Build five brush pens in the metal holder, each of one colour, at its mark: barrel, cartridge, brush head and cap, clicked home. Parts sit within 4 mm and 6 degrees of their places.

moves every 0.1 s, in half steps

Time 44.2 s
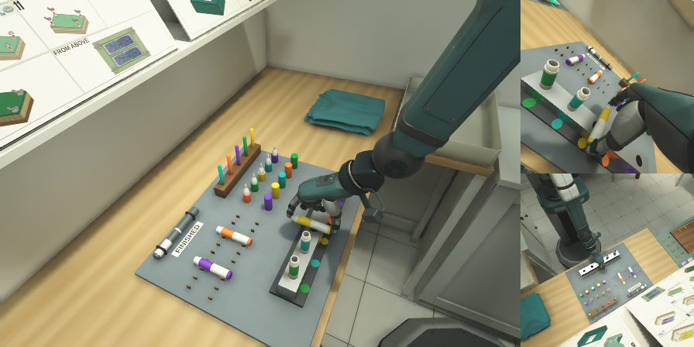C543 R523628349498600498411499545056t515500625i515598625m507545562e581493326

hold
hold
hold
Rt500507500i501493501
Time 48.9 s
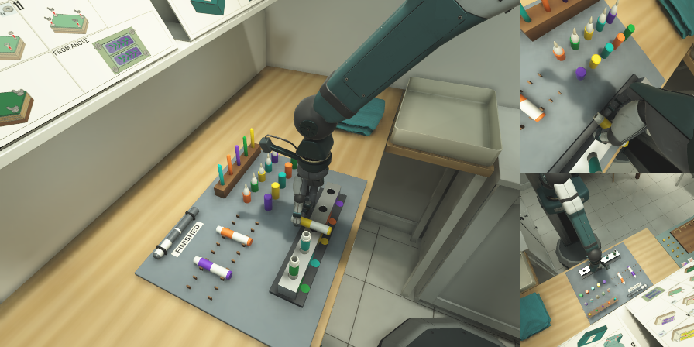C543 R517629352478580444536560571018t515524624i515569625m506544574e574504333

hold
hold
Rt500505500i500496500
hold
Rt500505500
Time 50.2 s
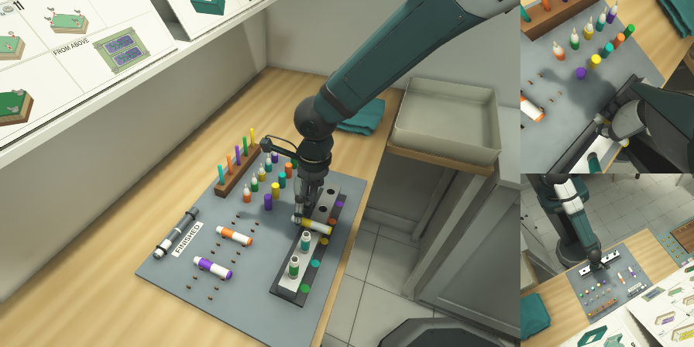C543 R517629352478580444536560571005t515533624i515561625m506544573e574504333

Ri502489496m500500497
R503490499502500504500t501513496i502488496m500500497
R504474498507500512500m500500497
R508462495513498525500m500500497
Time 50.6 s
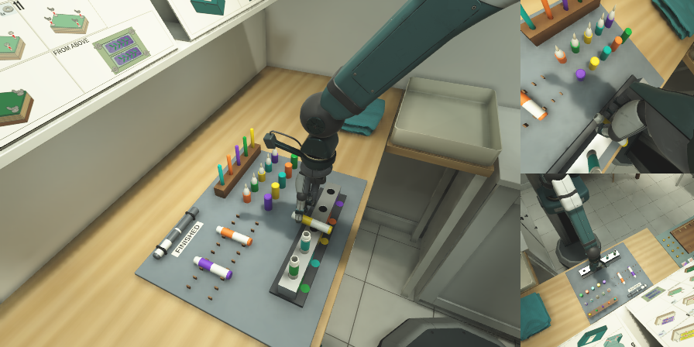C543 R517625352473580446533560573004t515533624i516561625m507544569e576501332

R512464493519498538500
R517468492523498546500m500500497
R517470492524498548500
R517472492525498549500
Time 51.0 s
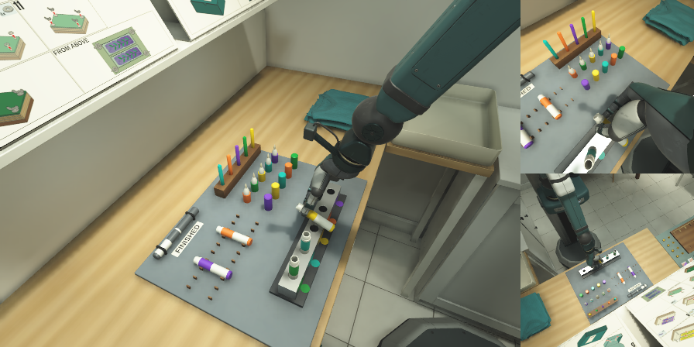C543 R519618351449575459512554583004t515533624i516561625m507544566e585490327

R515476491525500549500t502513496i502489497m500500497
R514478493525500549500
R513482491525498549500
R513484491525498549500
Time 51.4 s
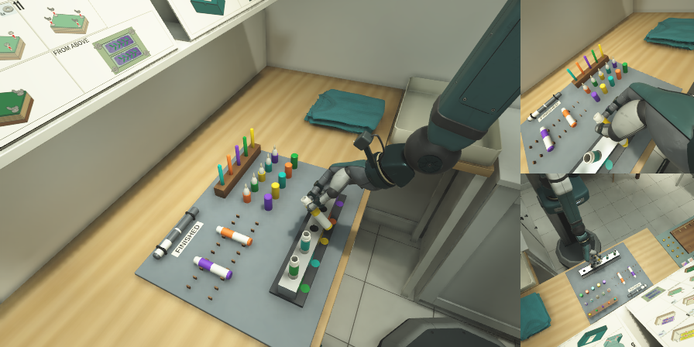C543 R522614350425559471495539592004t516534624i516561625m507544563e587488326

R513488491525500549500
R512494493527500551500
R510502495527500551500
R509508494525500549500
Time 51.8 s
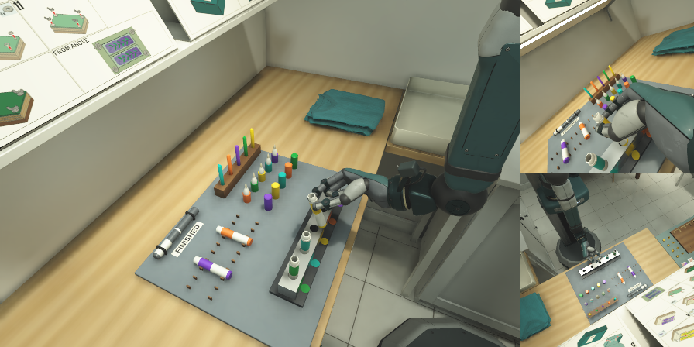C543 R524611349408534479484517597004t516534624i516561625m507544563e577501332

R509512494523500546500
R508512495519500538500
R505510496513500527500
R501506498508500517500
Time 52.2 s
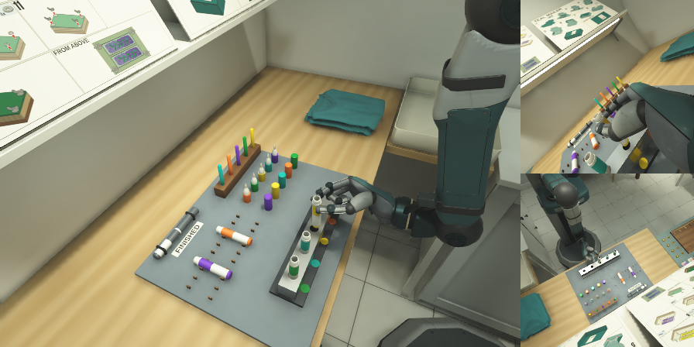C543 R525613348403514482482501598004t516534624i516561625m507544563e566520337

hold
R500502500
hold
hold
hold
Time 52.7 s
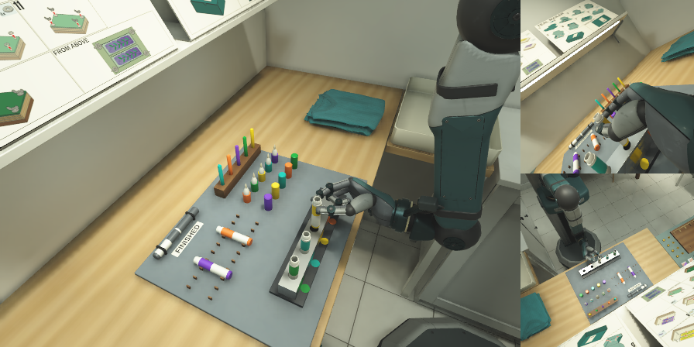C543 R525613348402513482482500598004t516534624i516561625m507544563e565523337

R502506501497500505500
R504510500495502508500
R502512501495500508500
R500512500
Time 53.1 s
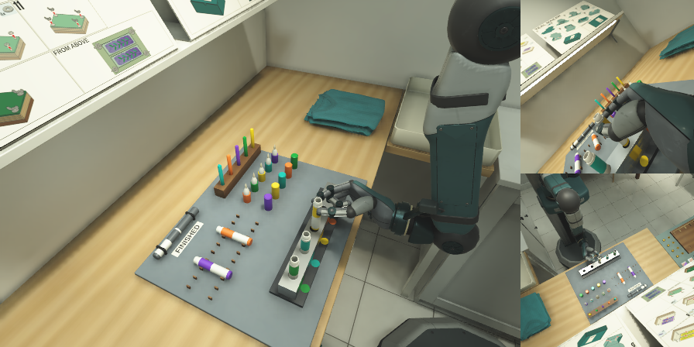C543 R526614348402508482482502598004t516534624i516561625m507544563e564526338

R500514500499500502500
R502518501
R499524502
R500528500
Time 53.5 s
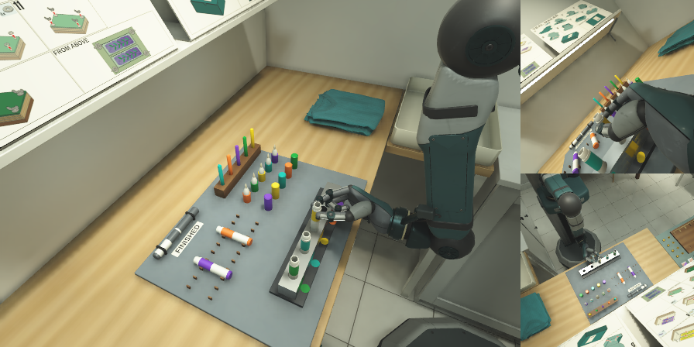C543 R526618348402507482482502598004t516534624i516561625m507544563e563531338

R500528500
R502524501
R502514501
R500506500
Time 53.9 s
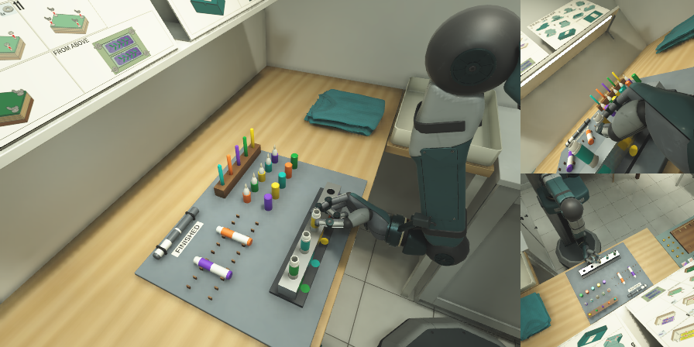C543 R526623348402507482482502598004t516534624i516561625m507544563e562536339

hold
hold
R500498500t502510497i501491497m500501499
Rt500503499i500497499m500500499
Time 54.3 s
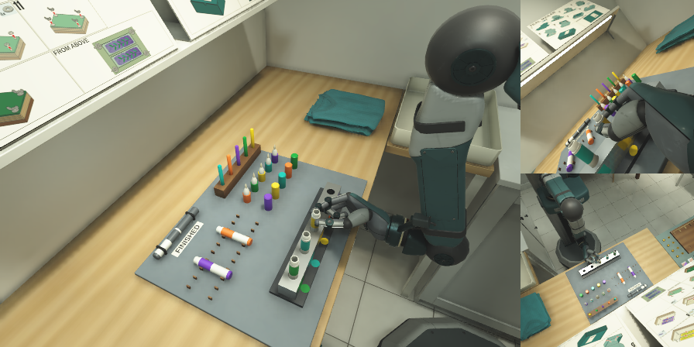C543 R526623348402507482482502598004t516533624i516561625m507545563e562536339

R500498500t500499500i500501500m500499500
R500494500t500497500i500503500m500499501
R500476500t500495500i500505500
R497456501501500498500t500482500i500517500m500500505
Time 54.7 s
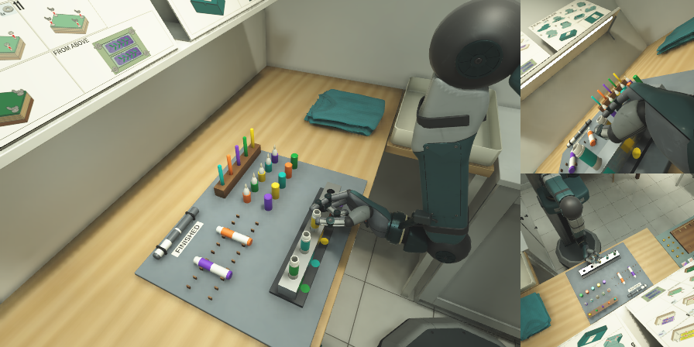C543 R525620348402507482482502598010t516529624i516565625m507544564e562534339

R487442501508498488500t499478500i499521500m500500506
R473440502514496478500m500499507
R458464502522492466500m500500506
R451494502526490460500m500500505
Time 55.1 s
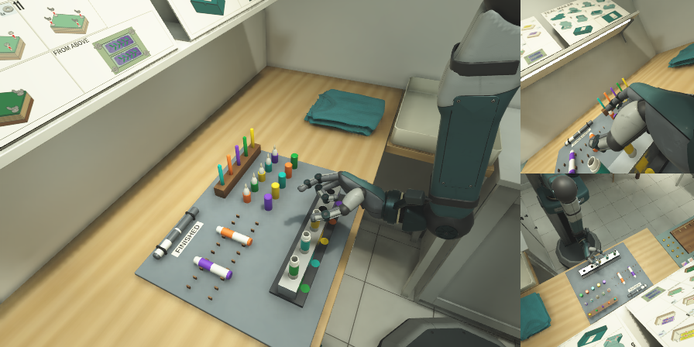C543 R519611348406527480478494597040t515509624i515585625m507543572e568515335

R446510503527486458500
R446510503527484458500
R446510503525482457500
R446510503525480457500
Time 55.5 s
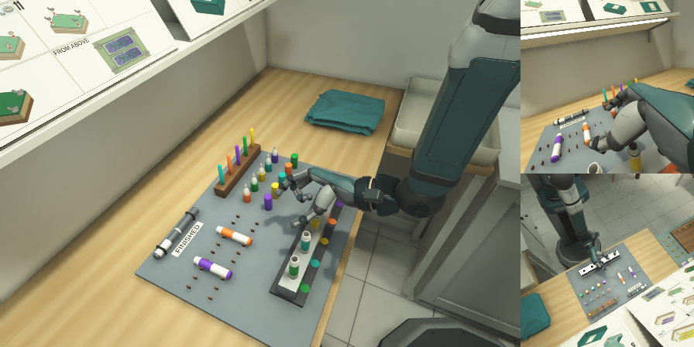C543 R508615349421558478463484592041t515508624i515585625m507543574e572505330

R446512503525478457500
R446512503526476460500
R446512503526474460500
R446512503523472460500
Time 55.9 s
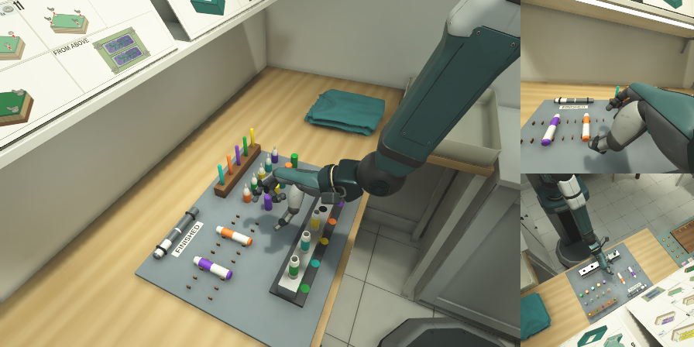C543 R497619349446582480442482580041t515508624i515585625m507543574e574501327

R446512503522472462500
R447512502522470462500
R447514502521468464500
R447516502518466464500
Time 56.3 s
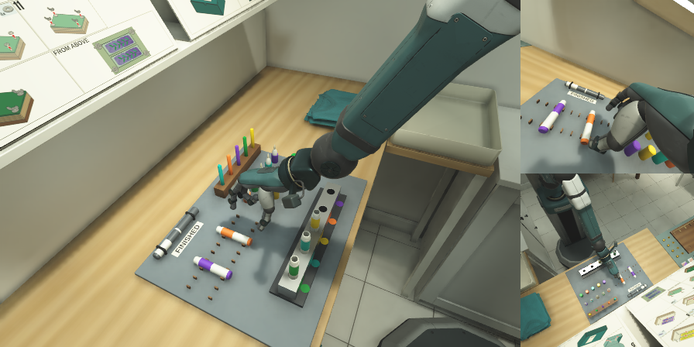C543 R487622350475595485422489562041t515508624i515585625m507543574e572503325

R450516501516468468500
R457520501513472473500
R471524501509480482500
R486526500505488492500
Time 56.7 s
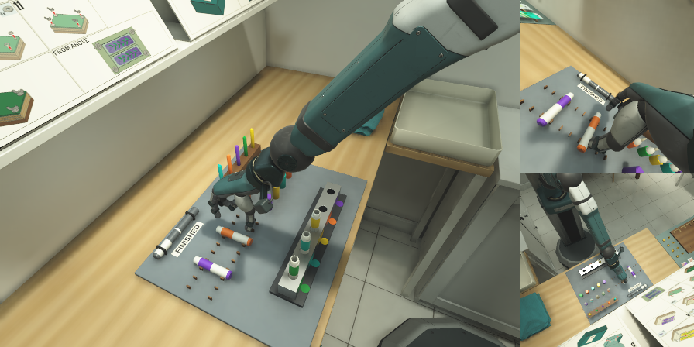C543 R480627350494599490411499546041t515508624i515585625m507543574e567510325

R494518501502494497500
hold
R500500500
hold
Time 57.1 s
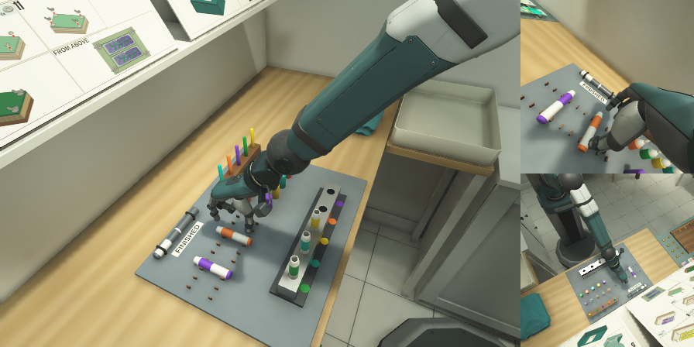C543 R479628350495599491411500545041t515508624i515585625m507543574e566512326

R500502500t500495500i500506500
R500510500t500483500i500517500
R500522500t500480499i500520499
R500532500
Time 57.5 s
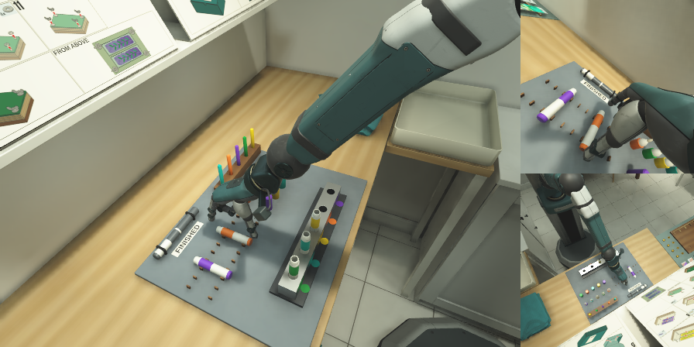C543 R479631350495599491411500545067t515491624i515602625m507543574e565513326

R500536500
R500536500i500502500
R499532502
R499520502
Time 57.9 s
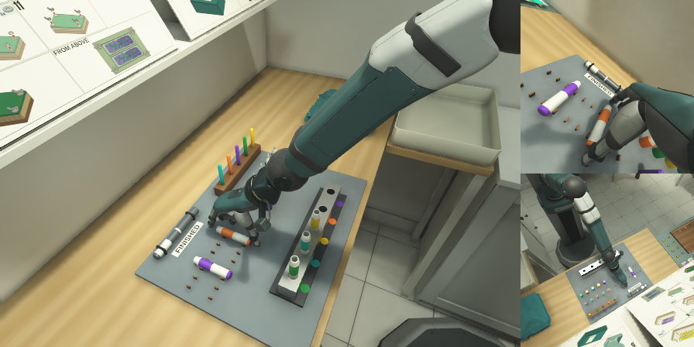C543 R479639350495599491411500545072t515488623i515606623m507543574e563519327

hold
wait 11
Rt500504501i500496501
Rt500510502i500490502
Ri500490501
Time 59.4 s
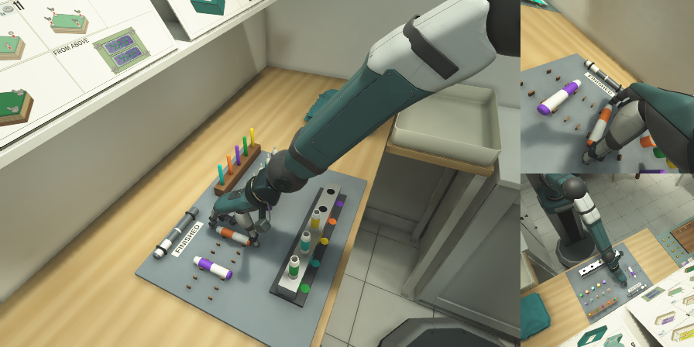C543 R479639350495599491411500545066t515492624i515601625m507543574e562519327

Rt500507501i500493501
Rt500501500i500499500
Rt500505501i500494501m500500499
Rt500510502i500488502m500500497
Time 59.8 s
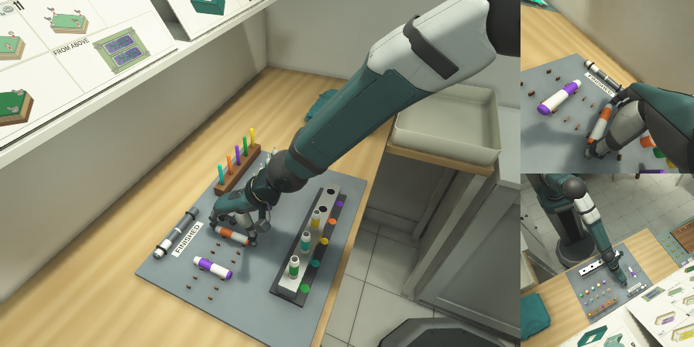C543 R479639350495599491411500545059t515496624i515596625m507543574e562519327

Rt500514502i500486502
Rm500500497
R504482500500502500500t501514501i501487501m500500497
R508460503m500500497
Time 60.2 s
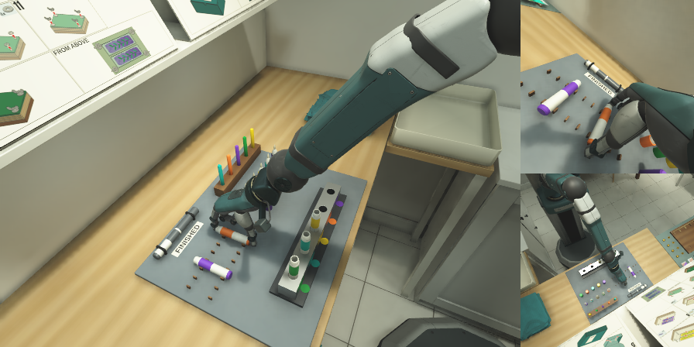C543 R479638350495599491411500545057t515497625i515595626m507543570e563518327

R531448510503500499500t500514501m500500497
R561452523507498497500
R584462532509498496500m500500497
R593468536509498496500
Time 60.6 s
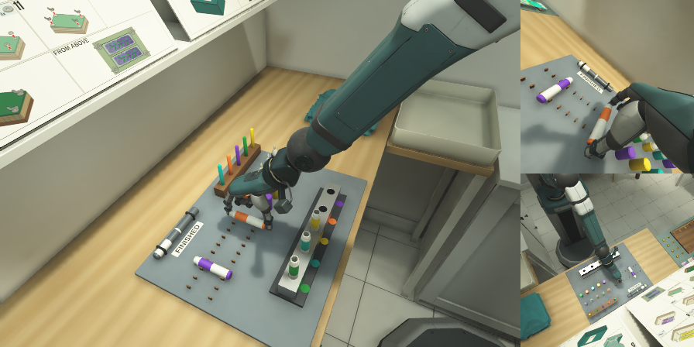C543 R491628355496600495411499545057t515497625i515594626m507544567e570506328

R595472537510500495500m500500497
R595472537509500494500
R594478534509500494500
R592486528508500495500m500501498
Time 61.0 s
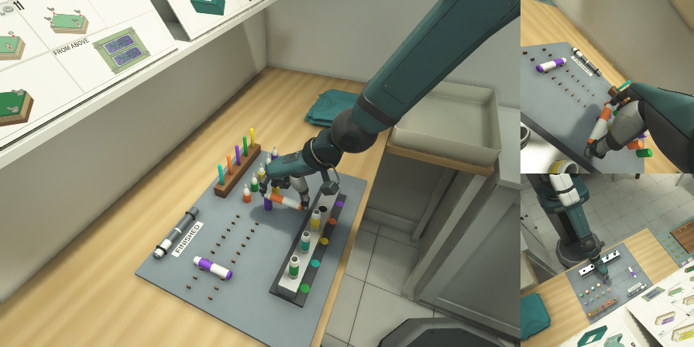C543 R510622362499600502410498544057t515497625i515594626m507544564e580496330

R579500517505502496500
R565514506502502497500
R549522498502500497500
R538524493501500498500
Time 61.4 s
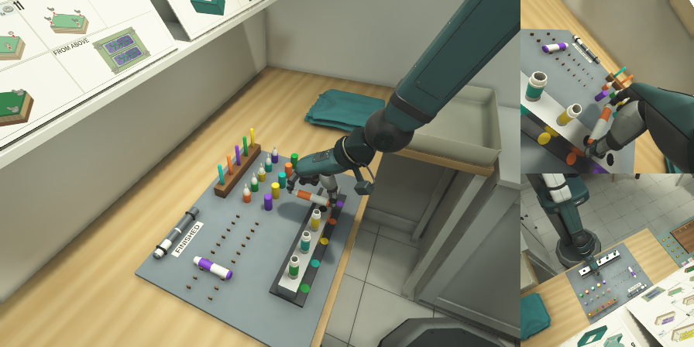C543 R525624363501600505411499545057t515497625i515594626m507545562e585493332

R529522492
R523520491
R513514494
hold
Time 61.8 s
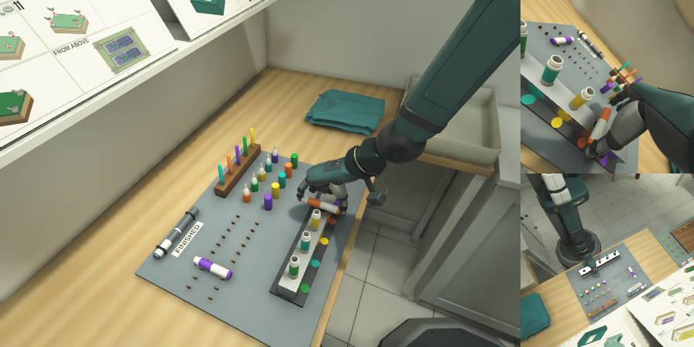C543 R529628362501600505411499545057t515497625i515594626m507545562e584494333

R502500501
hold
Rt501512501i500489501
Rt501505501i500495501
Rt500499500i500501500
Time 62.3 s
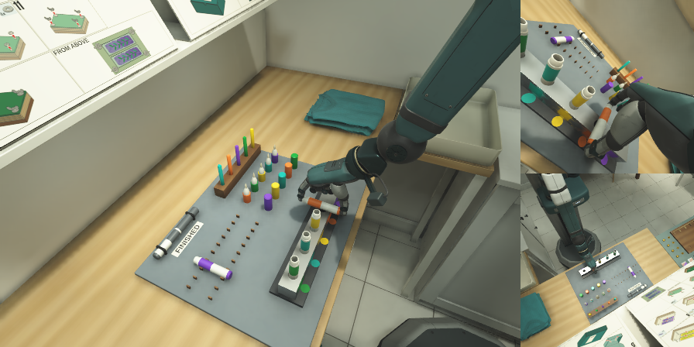C543 R530628362502600505411499545059t515496624i515595626m507545562e584494333

R500498500t500498500i500503500
R500496500t499496500i500504500
R500486500t500493499i500510498m500499504
R500474500i500508498m500499506
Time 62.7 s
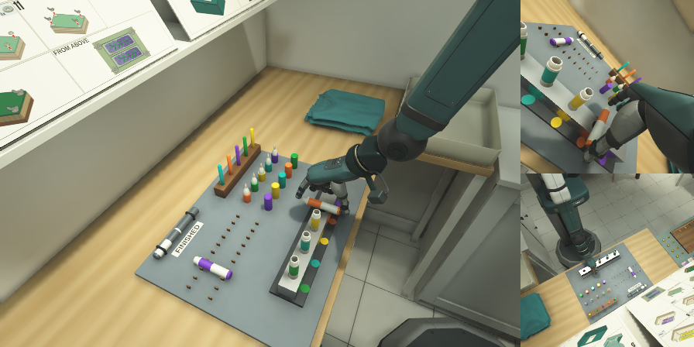C543 R529626362502600505411499545068t515490624i515603625m507544564e585493332

R500470500m500501507
R500472500m500500506
R500482500m500500506
hold
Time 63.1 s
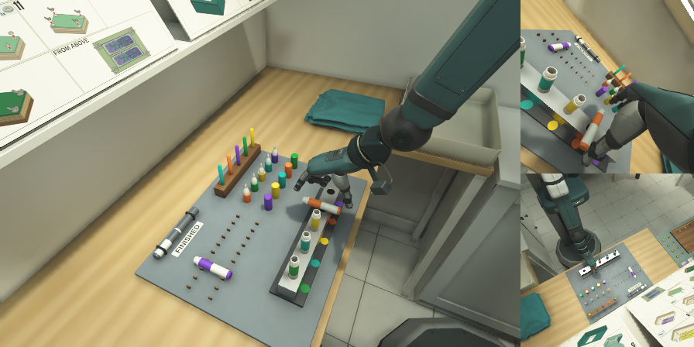C543 R529621362501600505411499545072t515488623i515606624m507544573e588489330

hold
hold
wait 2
R500500504491510499500t500516502i500482502
R497498508482520498500
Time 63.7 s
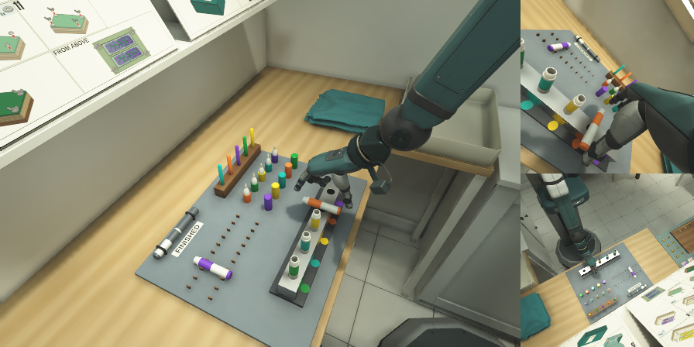C543 R529622362502600503412500548067t515491624i515602625m507544574e588489330

R498498511476532497500t500514501i500485501
R497498512470538495500t500509500i500489500
R495498511468542494500t500509499i500489500
R497498512468544494500t500510500i500489500
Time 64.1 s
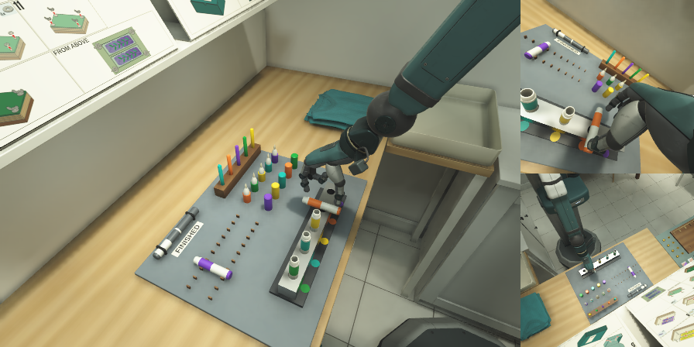C543 R529621363503598482428515567040t515508625i515582626m507544574e588490332

R497500512471546493500t500510500i500489500
R497500512472546492500t500510500i500495500
R497502512475546491500t500509500i500494500
R499504513475546491500t500499499
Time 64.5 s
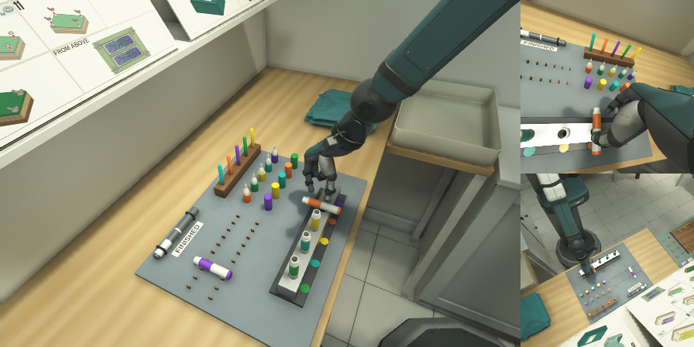C543 R528621365499592461455534582024t515520625i515573626m507544574e587492334

R500504512476546489500t500503499i500491498m500500499
R498504511479548489500t500501500i500498500m499500500
R498506511480548487500t500507499i500495499m500500499
R498508511480548487500t500503501i500503501m500500501
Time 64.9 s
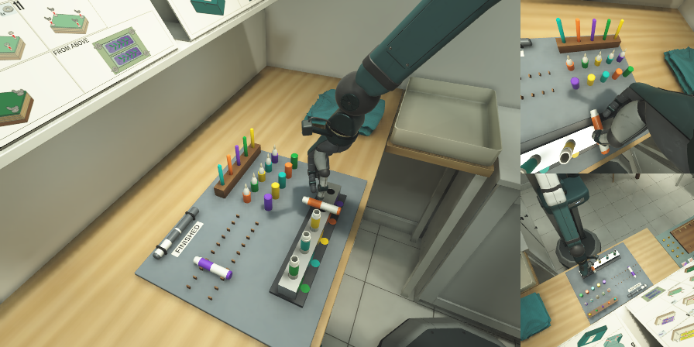C543 R527622366490585449488550586018t515522624i515567625m506544573e585495337

R498510511483548486500t500503500i500498500
R499510509484548485500t500500501i500503500
R498508506486544484500
R497506505488538485500
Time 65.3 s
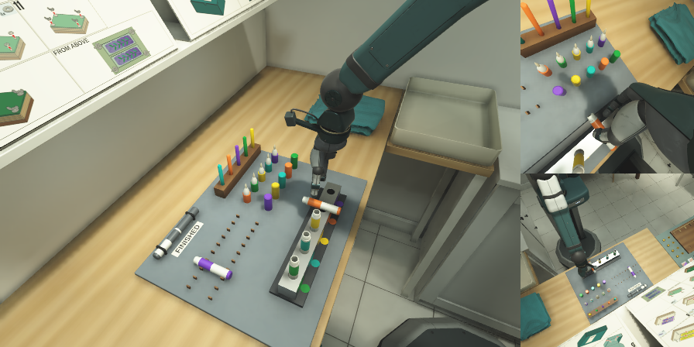C543 R526624368480580444523560577017t515524625i515568625m507544574e582499339

R498506503493528488500
R498504503495520492500
R499502502498510496500
hold
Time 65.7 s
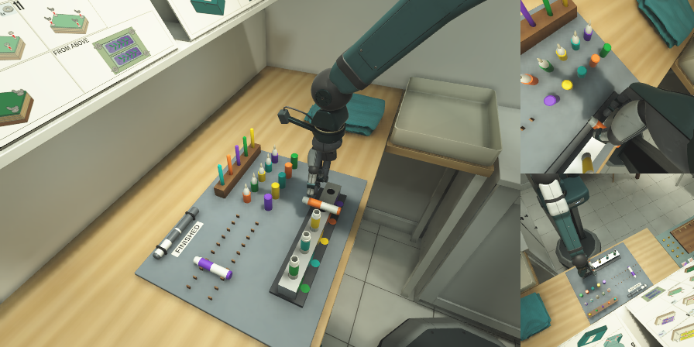C543 R526624369476579444538561570018t515524625i515569625m507544574e581502340

hold
R497510493500498500500
R494520487500496500500
R494522484
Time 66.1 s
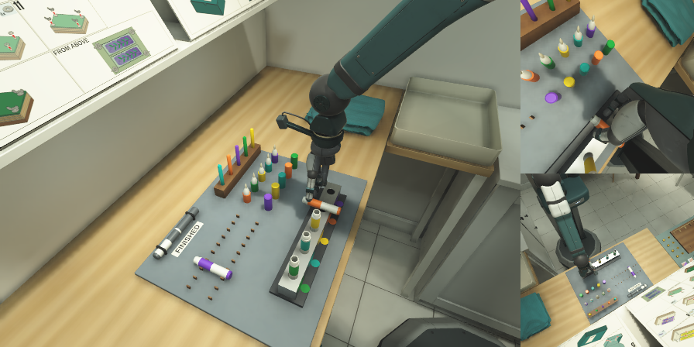C543 R525627367478579443537561570018t515524625i515569625m507544574e580503340

R496518488500498500500
R500510493500498500500
R499504497
hold
hold
